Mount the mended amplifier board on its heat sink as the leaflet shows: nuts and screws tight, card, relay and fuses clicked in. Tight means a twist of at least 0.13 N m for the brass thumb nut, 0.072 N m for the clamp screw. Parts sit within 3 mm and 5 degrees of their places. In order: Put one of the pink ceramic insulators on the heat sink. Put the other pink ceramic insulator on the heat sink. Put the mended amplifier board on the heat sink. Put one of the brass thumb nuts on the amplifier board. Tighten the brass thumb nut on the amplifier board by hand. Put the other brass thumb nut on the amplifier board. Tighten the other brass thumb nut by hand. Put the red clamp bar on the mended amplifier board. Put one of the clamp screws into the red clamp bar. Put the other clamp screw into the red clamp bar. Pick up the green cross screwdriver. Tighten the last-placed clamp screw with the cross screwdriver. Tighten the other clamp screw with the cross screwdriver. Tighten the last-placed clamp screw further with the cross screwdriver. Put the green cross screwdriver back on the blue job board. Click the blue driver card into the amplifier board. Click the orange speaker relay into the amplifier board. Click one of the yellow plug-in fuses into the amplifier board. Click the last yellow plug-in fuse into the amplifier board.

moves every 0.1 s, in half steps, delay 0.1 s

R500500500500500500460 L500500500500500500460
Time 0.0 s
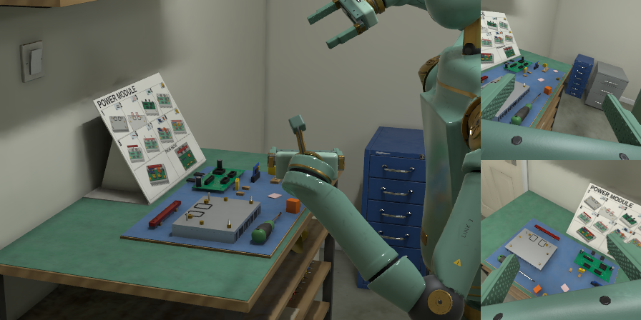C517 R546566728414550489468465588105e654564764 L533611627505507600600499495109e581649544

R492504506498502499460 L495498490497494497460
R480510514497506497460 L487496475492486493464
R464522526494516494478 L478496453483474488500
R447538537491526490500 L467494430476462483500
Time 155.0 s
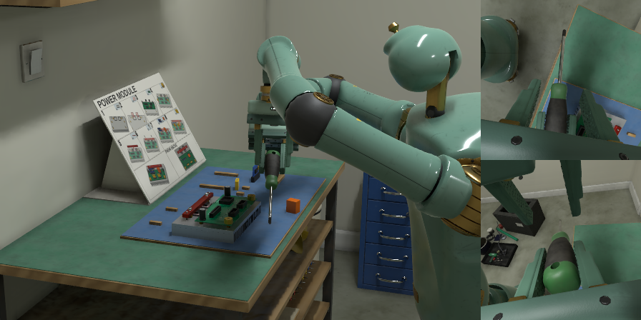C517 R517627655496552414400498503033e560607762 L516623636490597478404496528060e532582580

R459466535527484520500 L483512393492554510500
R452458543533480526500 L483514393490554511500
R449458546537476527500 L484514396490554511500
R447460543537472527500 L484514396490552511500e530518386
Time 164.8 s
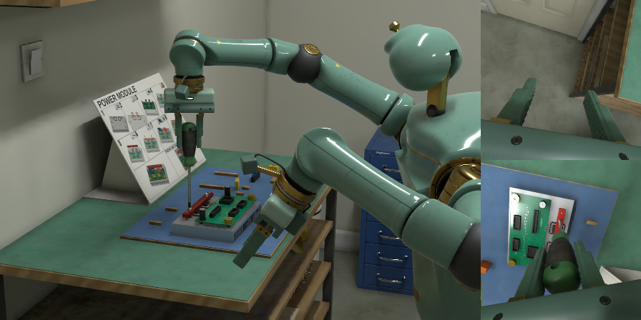C517 R472625687499600501400499509033e538581716 L503635554447584512523501597060e585610502

R501502503500620500500
R501502503500620500500
R501502504500622500500
R499502504501622498500
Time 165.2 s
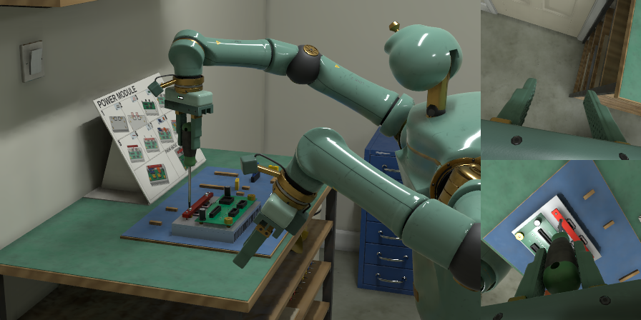C517 R472625688501600501452499588033e537582715 L503635554447584512523501597060e585610502

R499502502500622500500
R500500500500622500500
R502500501499620502500
R499500502500618500500
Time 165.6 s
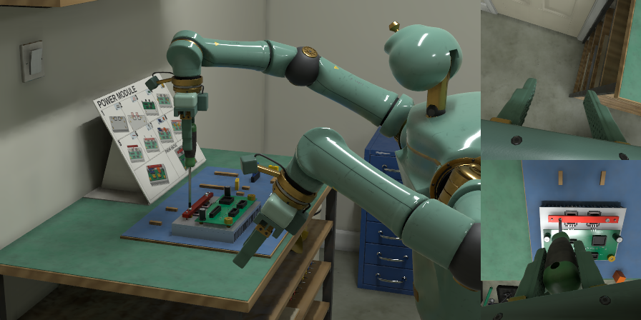C517 R472625688502600501527498596033e537583715 L503635554447584512523501597060e585610502

R499498502500620500500
R500498500500620500500
R503498499501620503500
R503498499501620503500
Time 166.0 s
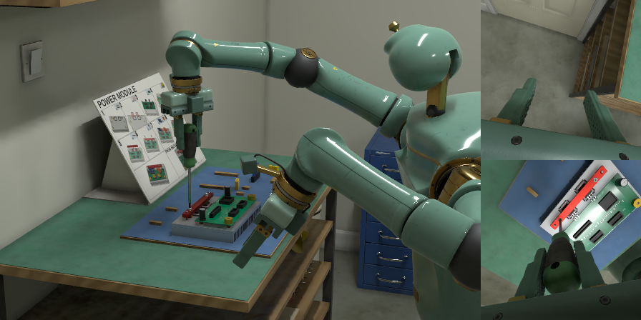C517 R472625688502600500592498539033e536583716 L503635554447584512523501597060e585610502

R500498500500618500500
R500498500500618500500
R503498499500620500500
R503498499499620502500
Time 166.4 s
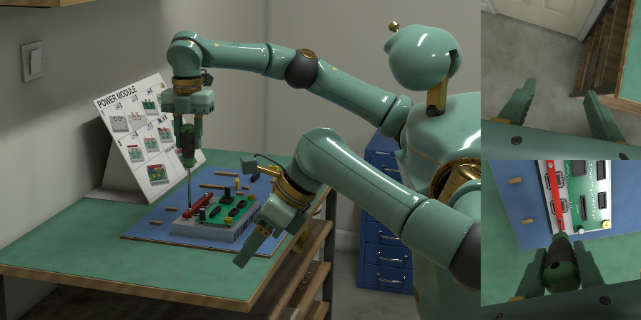C517 R472625688501600500589499454033e536584717 L503635554447584512523501597060e585610502

R502498501500618500500
R502498501498618499500
R502498501500612500500
R502498501500570500500
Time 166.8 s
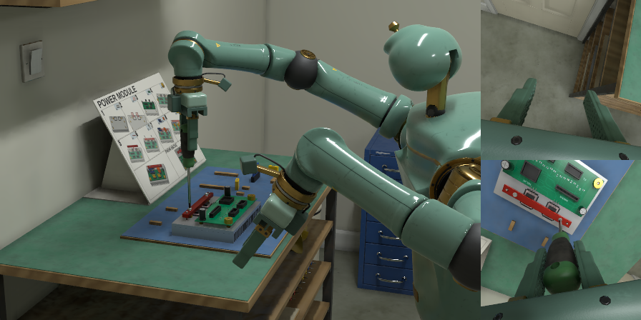C517 R472625688500600500517500402033e536585718 L503635554447584512523501597060e585610502

hold
hold
R503498499500500500500
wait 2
R502490501500492500500
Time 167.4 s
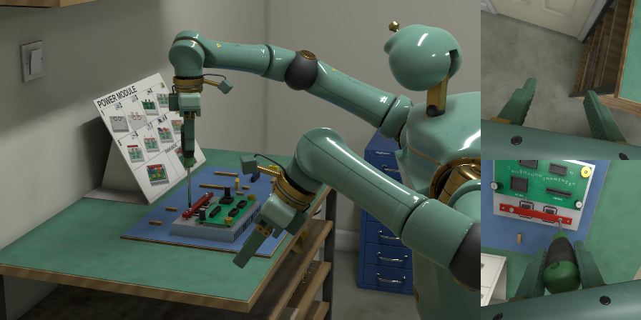C517 R472625688500600500513500401033e536585718 L503635554447584512523501597060e585610502

R502482501500478500500
R502484501499442502500
R502492501499404502500
R499496502500386500500
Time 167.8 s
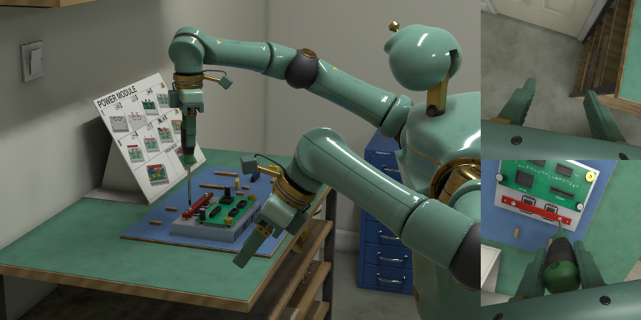C517 R472623688500600499552499415033e537584717 L503635554447584512523501597060e585610502

R500498500500382500500
R501498498500382500500
R500498500502382501500
R499500502502380501500
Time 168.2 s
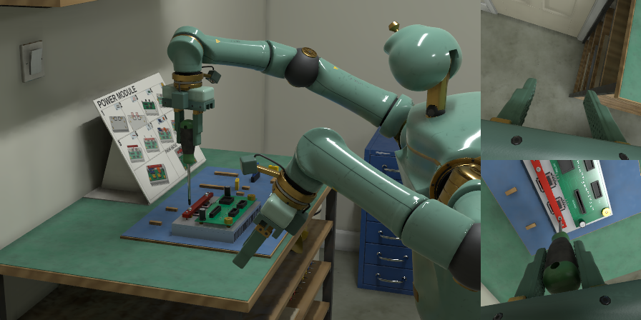C517 R472623688501600500599499485033e537583715 L503635554447584512523501597060e585610502

R500500500499380502500
R502498501499380502500
R502498501500380500500
R502498501500380500500
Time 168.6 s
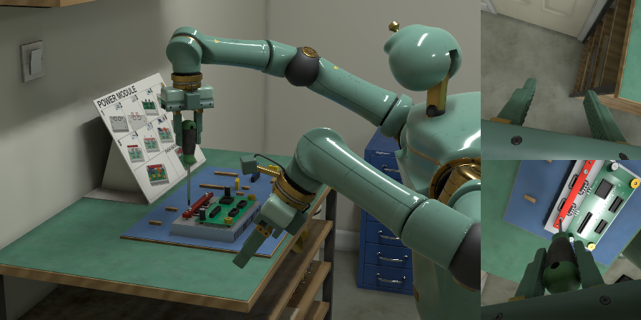C517 R472623688501600500582499558033e537582714 L503635554447584512523501597060e585610502

R500500500500380500500
R500498500500380500500
R503498499500380500500
R503498499499382502500
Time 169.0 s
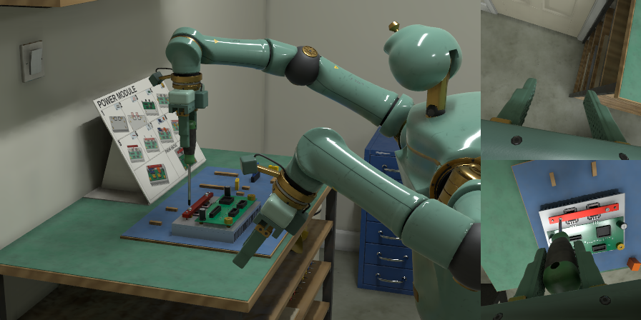C517 R472623688502600502496498600033e537581713 L503635554447584512523501597060e585610502

R503500499499382502500
R503500497500382500500 L502498501
R503498497500380500500
R501498498500380500500
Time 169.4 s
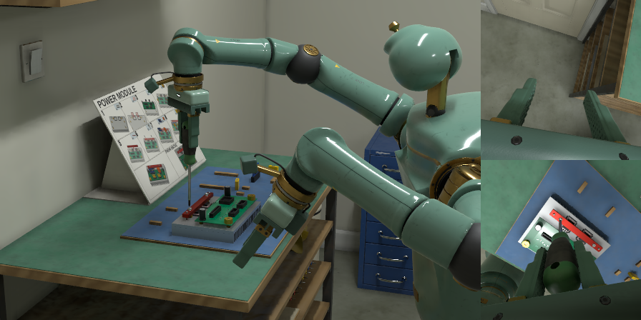C517 R472624687500600502428499569033e538581714 L503635554447584512523501597060e585610502

R502498501499380502500
R502500501499380502500
R504500501500390500500
R503506499500432500500
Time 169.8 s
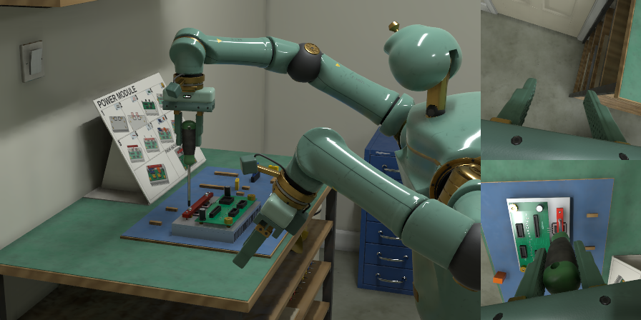C517 R472624687499600501401499489033e538580716 L503635554447584512523501597060e585610502

R503512499
hold
hold
hold
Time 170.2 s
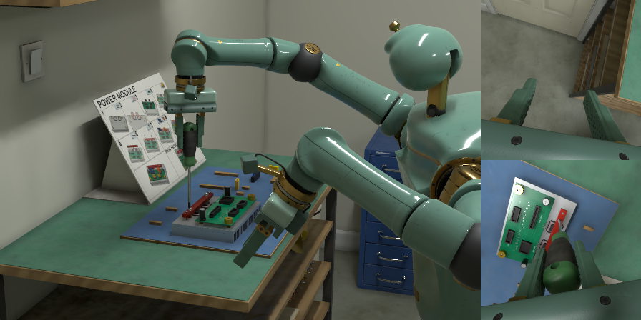C517 R472625687498600500405498469033e538580717 L503635554447584512523501597060e585610502

R500506500501508498500
R500506500501520498500
R499506502501558498500
R499504502501596498500
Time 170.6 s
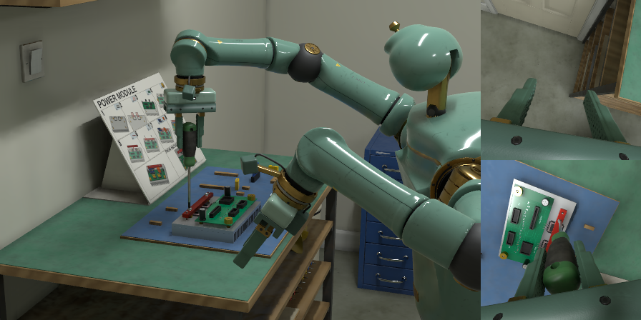C517 R472625687499600501402499480033e538581716 L503635554447584512523501597060e585610502

R501504503501616498500
R502504501501620498500
R502506501501622498500
R502506501499622497500
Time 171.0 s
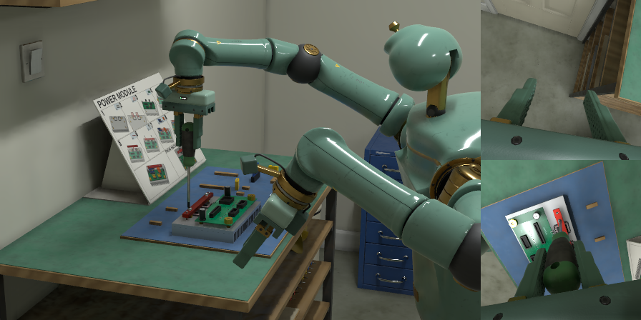C517 R472625687499600502426498567033e537581715 L503635554447584512523501597060e585610502

R503506503499622497500
R503506503499622497500
R501506503499622497500
R502506501499622497500
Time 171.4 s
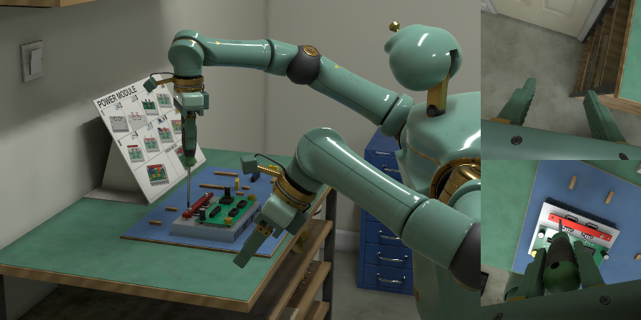C517 R471625688500600502494498600033e537582715 L503635554447584512523501597060e585610502

R502506501499622497500
R502506501496622499500
R503506499496622499500
R501506498498622499500
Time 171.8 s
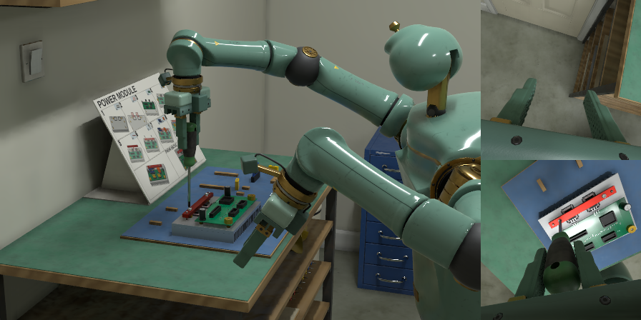C517 R472625688501600501573498568033e537583716 L503635554447584512523501597060e585610502

R501506498498622499500
R501506498498622499500
R501506498497622501500
R501506498497620501500
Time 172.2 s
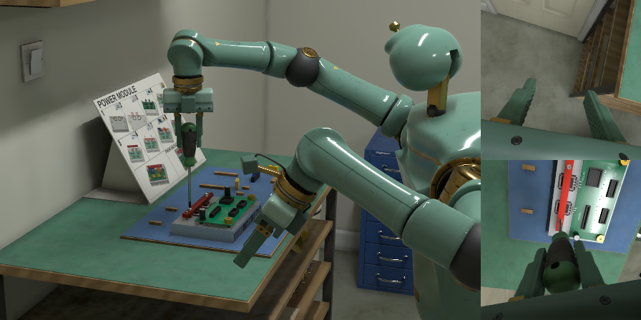C517 R472625688501600501599499486033e537583716 L503635554447584512523501597060e585610502

R501506498497620501500
R501502503498620499500
R502502501498622499500
R502502501498614499500
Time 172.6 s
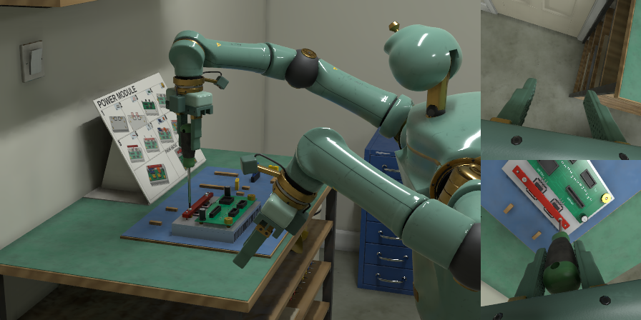C517 R472625688500600499552500415033e537585719 L503635554447584512523501597060e585610502

R502502501501570498500
R502502501501526498500
hold
hold
